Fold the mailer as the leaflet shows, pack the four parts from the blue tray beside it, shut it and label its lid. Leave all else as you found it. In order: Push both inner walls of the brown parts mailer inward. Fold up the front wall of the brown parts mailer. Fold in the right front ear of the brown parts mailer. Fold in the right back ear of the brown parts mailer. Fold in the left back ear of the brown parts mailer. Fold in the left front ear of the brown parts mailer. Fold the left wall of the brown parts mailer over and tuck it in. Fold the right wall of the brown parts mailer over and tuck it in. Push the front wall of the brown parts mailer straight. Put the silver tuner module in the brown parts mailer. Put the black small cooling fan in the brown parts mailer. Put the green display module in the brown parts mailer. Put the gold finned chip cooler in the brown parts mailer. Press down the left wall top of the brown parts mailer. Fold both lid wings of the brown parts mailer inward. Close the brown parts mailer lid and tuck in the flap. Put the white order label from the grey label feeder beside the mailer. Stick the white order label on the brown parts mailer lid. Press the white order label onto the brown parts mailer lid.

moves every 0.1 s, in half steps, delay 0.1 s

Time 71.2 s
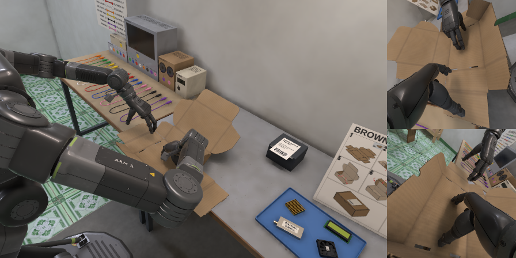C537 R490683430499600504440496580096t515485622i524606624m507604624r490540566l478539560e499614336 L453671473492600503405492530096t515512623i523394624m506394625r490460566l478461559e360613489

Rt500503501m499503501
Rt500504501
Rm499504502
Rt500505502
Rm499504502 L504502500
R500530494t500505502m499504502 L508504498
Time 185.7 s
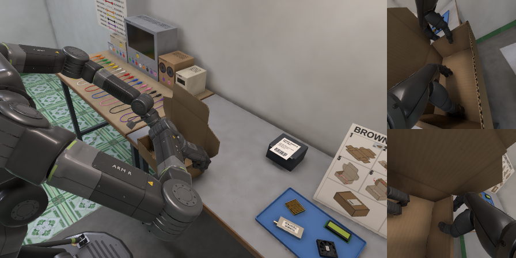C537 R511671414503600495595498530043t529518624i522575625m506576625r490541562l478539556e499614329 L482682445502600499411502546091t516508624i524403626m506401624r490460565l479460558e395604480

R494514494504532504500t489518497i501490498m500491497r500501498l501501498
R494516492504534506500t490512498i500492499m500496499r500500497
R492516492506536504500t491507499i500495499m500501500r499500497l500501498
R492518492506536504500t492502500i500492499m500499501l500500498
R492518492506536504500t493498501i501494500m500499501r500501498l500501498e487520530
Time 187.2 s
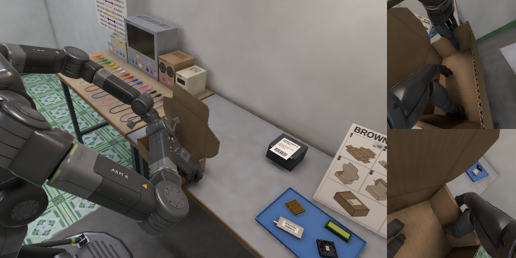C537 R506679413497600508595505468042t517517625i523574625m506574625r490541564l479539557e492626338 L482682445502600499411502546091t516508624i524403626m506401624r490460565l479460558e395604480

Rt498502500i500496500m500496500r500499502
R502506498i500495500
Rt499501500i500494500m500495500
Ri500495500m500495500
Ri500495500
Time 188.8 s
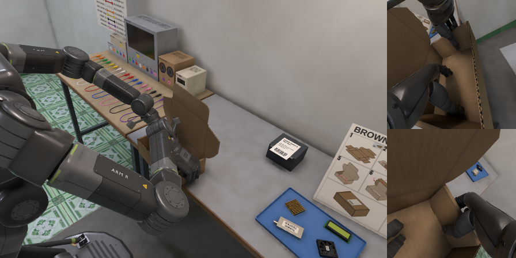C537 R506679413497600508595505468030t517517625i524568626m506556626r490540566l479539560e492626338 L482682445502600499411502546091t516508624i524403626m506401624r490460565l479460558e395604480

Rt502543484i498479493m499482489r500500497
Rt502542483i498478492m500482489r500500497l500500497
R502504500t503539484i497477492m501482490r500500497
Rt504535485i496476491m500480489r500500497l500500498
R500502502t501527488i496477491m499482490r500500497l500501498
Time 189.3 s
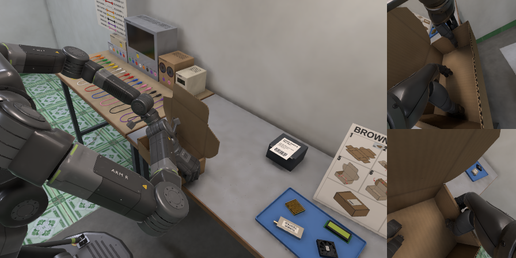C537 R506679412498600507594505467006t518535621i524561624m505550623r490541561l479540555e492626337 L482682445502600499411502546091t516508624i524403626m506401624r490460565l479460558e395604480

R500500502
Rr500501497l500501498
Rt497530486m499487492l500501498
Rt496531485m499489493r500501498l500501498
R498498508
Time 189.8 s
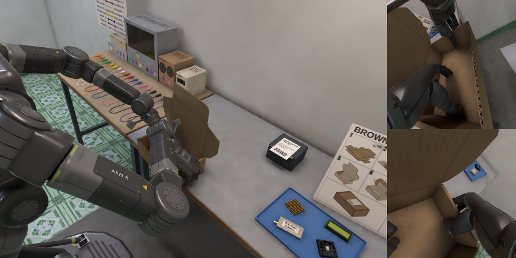C537 R507679411498600506594504466005t522532623i530559625m506545622r490542558l478541553e492626337 L482682445502600499411502546091t516509623i523403626m506402624r490460565l479460558e395604480

R500498508
Rt496531486i490478490r499501499l500500499
R500496508
hold
R502498506t495529486i502486494m499486491
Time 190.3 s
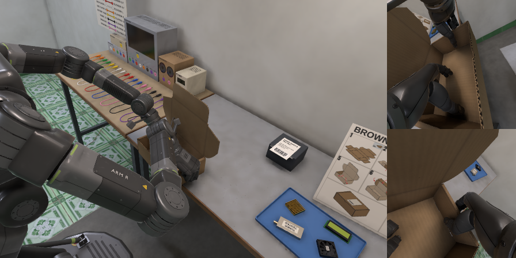C537 R506679411497600506594504467001t521534622i517554623m505547623r490543556l478542551e492626337 L482682445502600499411502546091t516509624i523403626m506401624r490460565l479460558e395604480

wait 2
Rt493529486i500486493
hold
R502502506
R502506502
R504510500t491529485
R504516500
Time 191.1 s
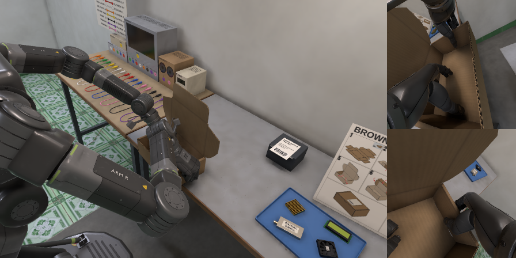C537 R506679411498600506595504468002t522534622i520554623m506547623r489543556l478542551e492625337 L482682445502600499411502546091t516508624i523403626m506401624r490460565l479460558e395604480

R504518500
R502522500t490531485i501488494m499488493
R502524500
R502524500t499532484m499488492
hold
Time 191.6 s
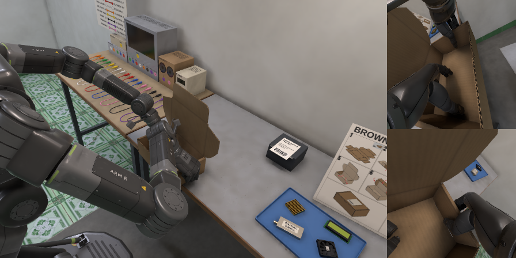C537 R506679411498600507594504467002t521533622i522554623m505546622r489543556l478542551e492626336 L482682445502600500411502546091t515508624i523403626m505401624r490460565l479460558e395604480

R504524502
hold
hold
Rt497521492i499492497m499492495
R502520504t499505499i500498500m500498499
R502518504t500499500i500501500m500501500
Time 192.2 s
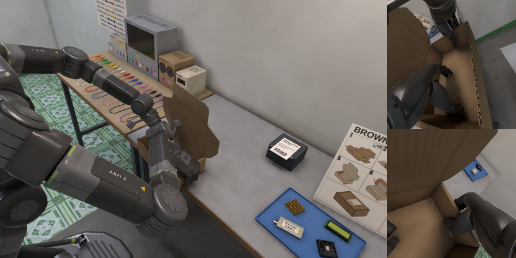C537 R506680411498600508594504467002t524533622i523554622m506545622r489543556l478542551e492626336 L482682445502600500411502546091t515508624i523403626m505401624r490460565l479460558e395604480

R500514506t499499500i500502500m500502500
R500506508t499499500i500502500m500503501
R498496508t499498500i500502500m500503500
R498494508t497493500i501509501m500512501r500499502l500499501
R498494508t494489502i501516502m500523502r501497503l501497503
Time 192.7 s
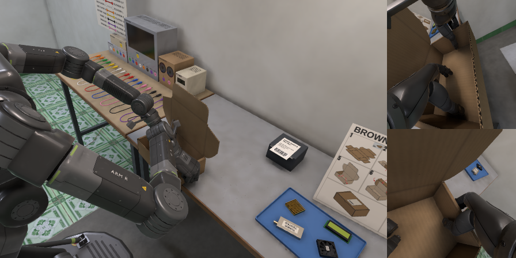C537 R506680411497600507594505468009t524530622i523559623m506549622r489543556l478542551e492626337 L482682445502600499411502546091t516508624i524403626m505401624r490460565l479460558e395604480

Rt494492502i501518502m500524503r500498506l500499504
Rt495497501i500511501m500513502r500499504l501499503
Rt497501500i500501500r500500504l501500506
Rt498501500i500495500r500500503
hold
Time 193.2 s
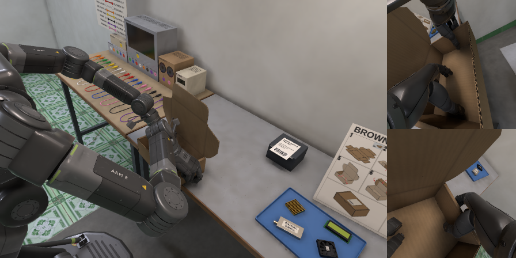C537 R506680412497600507595505468036t516522624i524575625m506572625r490540563l479539557e492626337 L482682445502600499411502546091t516508624i524403626m506401624r490460565l479460558e395604480

Rr500500502
R502500498r500500502
Rt499500500
hold
hold
R502470498t500499500i500501500m500501500 Lt499485502i500505500m501505501
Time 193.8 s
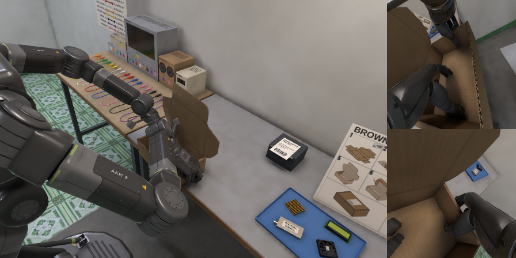C537 R506679412497600507595505468034t515522624i524571625m506572625r490540565l479539559e492626337 L482682445502600499411502546091t516508624i524403626m506401624r490460565l479460558e395604480

R500438496e516478510 Lt500469502i499512501m501513501r500499498l500500498
R500418496 Lt501453498i499520501m500520500r500500497
R500424494500498502500 L492520500t502449496i499522501m500523499r500500497l501500497
R498440494500488500500 L494500498t502452493i499520499m500517498r500500497
R496460492500476496500 L498474496t504457486i499524495m500517496r500500497l501499498
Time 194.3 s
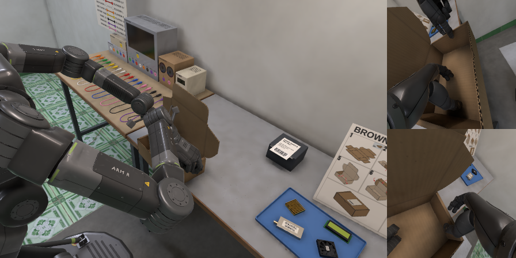C537 R505664412497600508595505468036t515521624i524572625m506573625r490540566l479539559e495621337 L482682446500600500411500546056t515488626i523415627m506419624r490460562l479460556e395603480

R492478488500468492500 L498444498t503473486i499529492m500523494l500500498
R488488488502464492500 L500422496t498524506i501498500m500499503r500500505l500501504e485452528
R490494488502470494500 L498430496e486454524
R496500492500484498500 L498460498500498500500
R500502496
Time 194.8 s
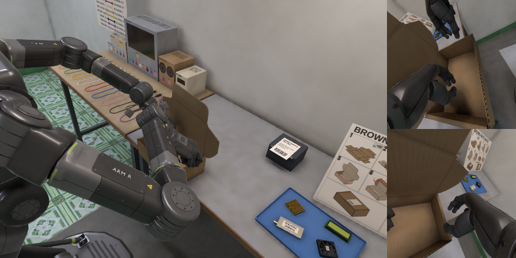C537 R503658410501600508600500493036t515521624i524572625m506573625r490540566l479539559e498617329 L481669446501600500411501546021t516467622i523432624m506431624r490460564l479461558e394595484

L500502498500500500500r500500501l500500501
hold
hold
R494496494500490498500 L496470496500498500500
R490492492502478494500 L492440494500494498500
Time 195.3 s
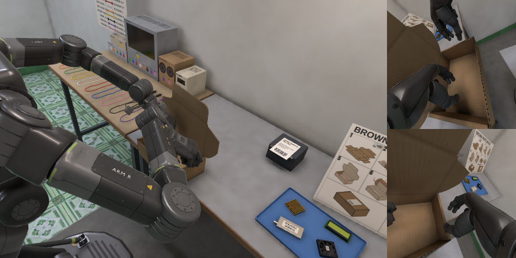C537 R503658410500600507600500495036t515521624i524572625m506573625r490540566l479539559e498616329 L481667446501600499411501546036t515479624i523428625m506428626r490460566l479461560e393594485

R486492490502468492500 L482432496500484494500
R488496488502464492500 L468454495500472492500
R488494488502462492500 L462474497500464492500
R488494486502462492500 L462486497500462492500e446512523
R490494486502462492500 L462494497498464490500
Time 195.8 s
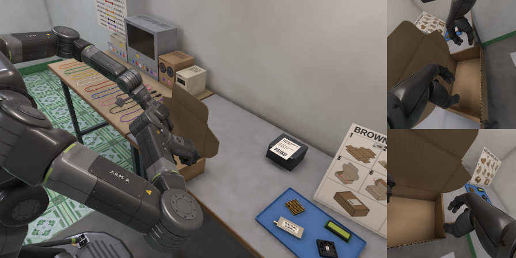C537 R500656408505599509596493525036t515521624i524572625m506573625r490540566l479539559e499611318 L475654445507600500404507526036t515479624i523428625m506428626r490460566l479461560e384590491

R490496486502464494500 L462496497498464490500
R490496486502464494500 L462496497500462490500
R488494486502462492500 L464494497500462490500
R490494486502462492500 L464496495500464490500
R490494488502462492500 L466500493500464492500e470532499
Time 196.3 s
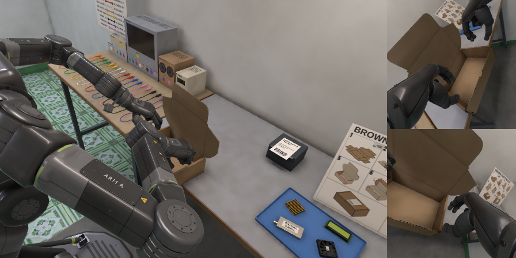C537 R497654405508599512584487553036t515521624i524572625m506573625r490540566l479539559e498606309 L466653445515599502401515496036t515479624i523428625m506428626r490460566l479461560e375598492

R490496488502464492500 L475512473500468492500
R490496488502462492500 L489522452500476494500
R486498490502462494500 L497520458500488498500
R480500496500464494500 L502508480500496500500
R456512521500474494500e509520526
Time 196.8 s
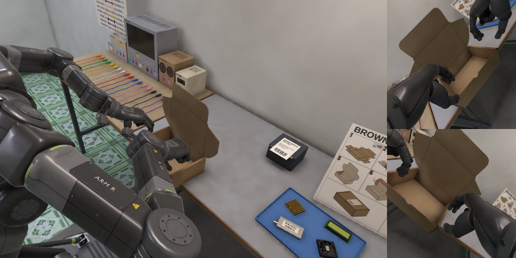C537 R494653403510598516561481577036t515521624i524572625m506573625r490540566l479539559e496598299 L461655439520598506406521473036t515479624i523428625m506428626r490460566l479461560e376609488

R439522541502482496500e513546558 L500502500500500500500
R453518535e511544550
Re505524528
R500502498500500500500
hold
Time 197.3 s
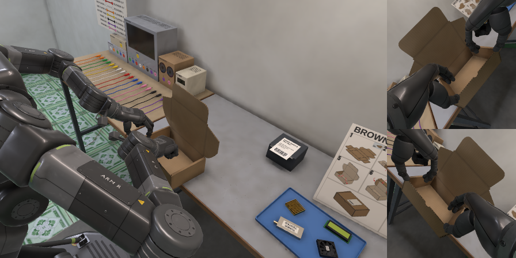C537 R484655409511598518549479585036t515521624i524572625m506573625r490540566l479539559e498603305 L461656439520598506406521473036t515479624i523428625m506428626r490460566l479461560e376609487

hold
hold
hold
L498500498
hold
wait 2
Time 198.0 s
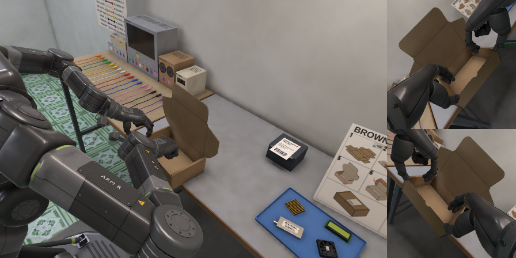C537 R484656409511598518549479585036t515521624i524572625m506573625r490540566l479539559e498603305 L460655439520598506406521473036t515479624i523428625m506428626r490460566l479461560e376609488

R502528500 L506530500
R504556500500500502500 L508556502e484520494
R506572500 L506572502e482526492
R506568502 L506568502e482526490
R510552506 L510554506
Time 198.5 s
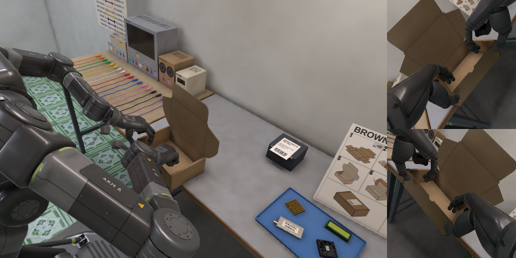C537 R485666410510598518549480585036t515521624i524572625m506573625r490540566l479539559e496606305 L461666439520598506406521473036t515479624i523428625m506428626r490460566l479461560e375613486

R518534512 L518534512
R530516519500498500500 L526516519500496500500
R537506525500494500500 L530506521500494500500
R541500529500492500500 L534500523502494500500
R541500529500492500500 L534500523500494500500
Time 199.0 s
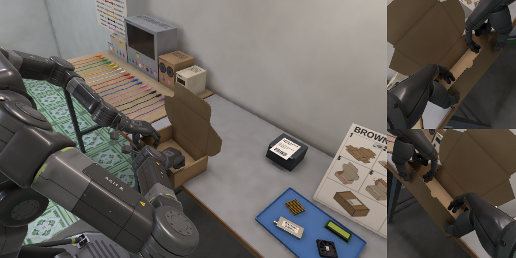C537 R491672414509598518546480586037t515521624i524572625m506573625r490540566l479539559e496610309 L467673444520598506407521470036t516479624i523428625m506428626r490460566l479461560e376616484

R541500529502494500500 L534500523500492500500e508490502
R541500529502494500500 L532500523500492500500e510490502
R541502529500494500500 L532500523502492500500e510492502
R537498525500494500500 L528496521500494500500
R518478512 L514474508500496500500
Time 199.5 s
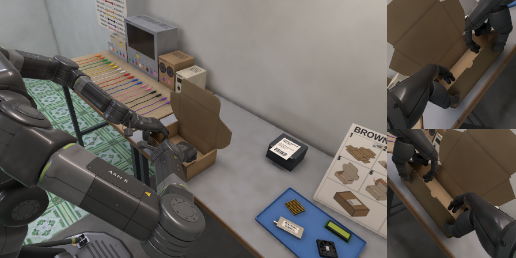C537 R502672423508598518541480589037t515521624i524572625m506573625r490540566l479539559e500608316 L476672451519598508409520464036t516479624i523428625m506428626r490460566l479461560e382614483

R500454494 L498448494
R494428484 L484424490
R498418478e512454486 L472418499500498500500e475458533
R511434452496506502500 L446444519500494500500e447464539
R524458421494512502500 L417476536500492500500e415478540
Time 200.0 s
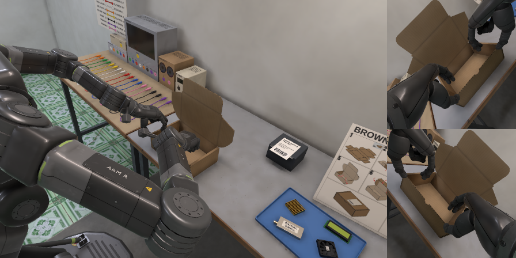C537 R502657421508598519541479589037t515521624i524572625m506573625r490540566l479539559e501601313 L472657451519598508410521463036t516479624i523428625m506427626r490460566l479461560e381608486

R532476403492514504500 L399498542500490502500e391488538
R532482399492514504500 L397500542500490502500e387486530
R534484399492514506500 L399500544500490502500e382482524
R534486399492514506500 L399500546500490502500e378476519
R534484401494514504500 L401500544500490502500e376472511
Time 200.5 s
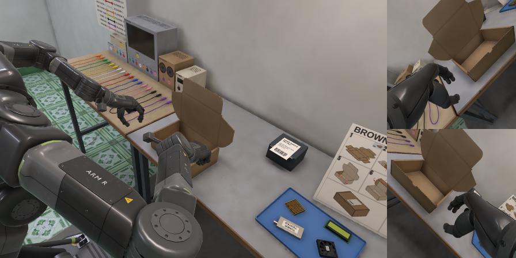C537 R510651396506599511552487584037t515521624i524572625m506573625r490540566l479539559e496587294 L447655463518598509413520455036t516479624i523428625m506427626r490460566l479461560e358604494

R532484405494514504500 L399500544500490502500e372466503
R521490440 L401500544500490502500e372460495
R508498478498504502500 L401500544498488502500e372454485
L401500546498488502500e367450473
R502502500 L401500544500490502500e373444463
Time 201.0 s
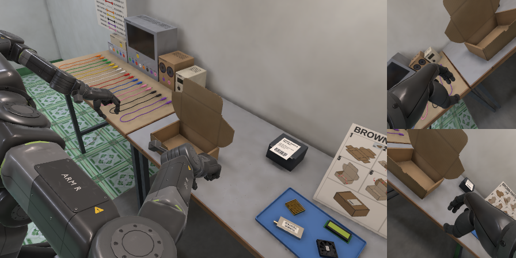C537 R515648381505600507559491580037t515521624i524572625m506573625r490540566l479539559e489578282 L420655474516598510418519446036t516479624i523428625m506427626r490460566l479461560e329596494

L401500544500490502500e379436454
L401500544500490502500e387430446
L401498546500490502500
L401498546500490500500
L403500544498490500500
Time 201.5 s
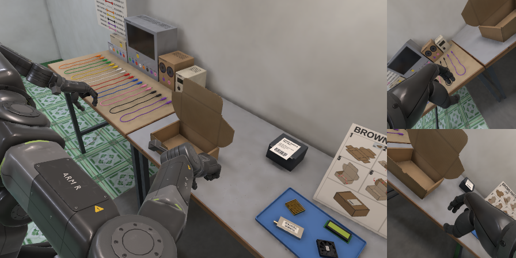C537 R515648381505600507559491580037t515521624i524572625m506573625r490540566l479539559e489578282 L394655486514598512423519439036t516479624i523428625m506427626r490460566l479461560e301581482

L401500546498488502500
L401500546500490502500
L409500544500490502500e449450431
L441500527e471472455
hold
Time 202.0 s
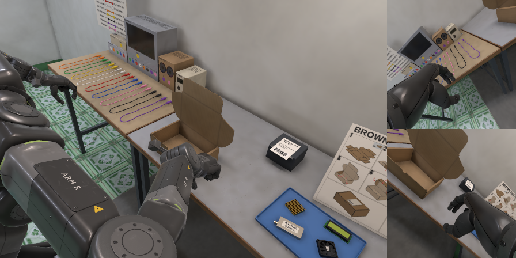C537 R515648381505600507559491580037t515521624i524572625m506573625r490540566l479539559e489578282 L368654497513598512428518432036t516479624i523428625m506427626r490460566l479461560e285565465

hold
hold
hold
hold
R506502500 L506498502
L508498502
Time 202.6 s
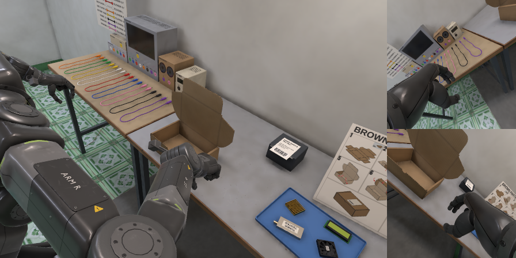C537 R515648381505600507559491580037t515521624i524572625m506573625r490540566l479539559e489578282 L367654498512598512428517432036t516479624i523428625m506427626r490460566l479461560e283564463

hold
hold
hold
B502498500
B508491500
R504504500 B516480500
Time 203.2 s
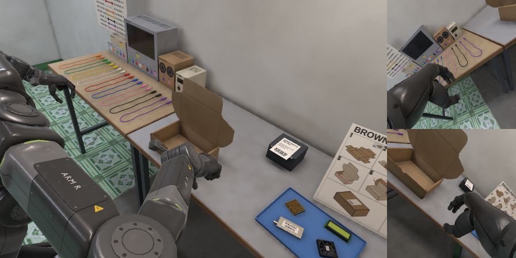C537 R515648381505600507559491580037t515521624i524572625m506573625r490540566l479539559e489578282 L368654498513598512428518432036t516479624i523428625m506427626r490460566l479461560e284564464

B525470501
B533462501
B540455501
B542452501
B542452501
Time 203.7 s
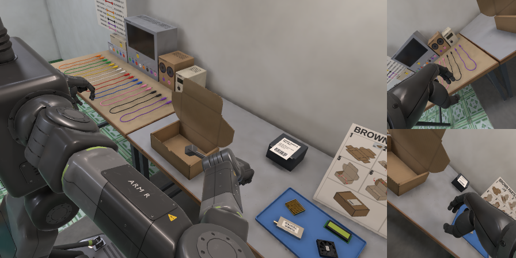C537 R541649379504600507559492580037t515521624i524572625m506573625r490540566l479539559e510578280 L394654495512599512428517432036t516479624i523428625m506427626r490460566l479461560e304564461

B539455501
B535460501
B529467501
B520476500
B511487500
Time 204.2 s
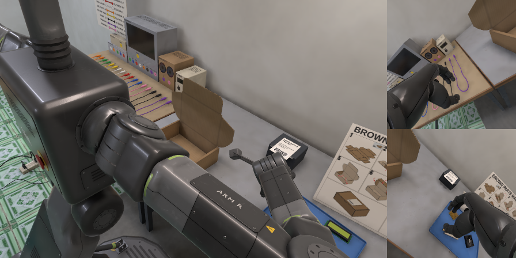C537 R569649377504600507559492580037t515521624i524572625m506573625r490540566l479539559e542578277 L422654493512599512429517432036t516479624i523428625m506427626r490460566l479461560e335563456

hold
hold
hold
hold
hold
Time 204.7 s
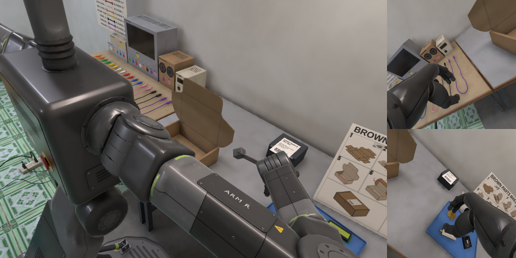C537 R569648377505600507559491580037t515521624i524572625m506573625r490540566l479539559e543578277 L421654493513598512429517432036t516479624i523428625m506427626r490460566l479461560e337563457

hold
hold
hold
hold
hold
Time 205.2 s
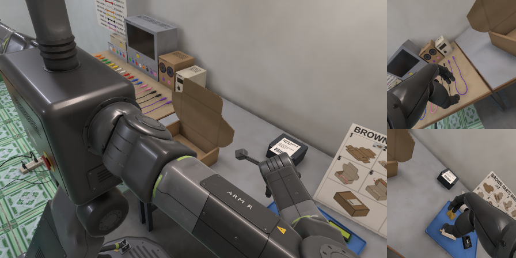C537 R569648377505600507559491580037t515521624i524572625m506573625r490540566l479539559e543578277 L422654493512598512429517432036t516479624i523428625m506427626r490460566l479461560e337563457

R538512477498498502500t500496500i500505500m500504500
R573526456494496504500t500492500i500508500m500508500
R593532444494496504500
R593532444494496504500
R593530446494496504500
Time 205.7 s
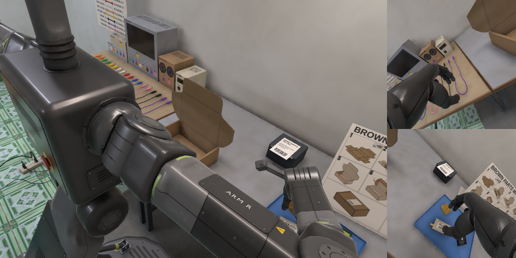C537 R583653369502600504557496582051t515514624i524580625m506580625r490540566l479539559e543577277 L422654493512598512429517432036t516479624i523428625m506427626r490460566l479461560e337563457

R585528452494496504500
R553518467496496502500
hold
hold
hold
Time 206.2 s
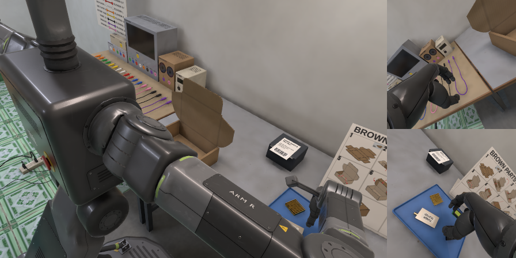C537 R597658361500600500555500584052t515513624i524580625m506581625r490540566l479539559e545580279 L422654493512599512429517432036t516479624i523428625m506427626r490460566l479461560e337563457

hold
hold
hold
R500500494
hold
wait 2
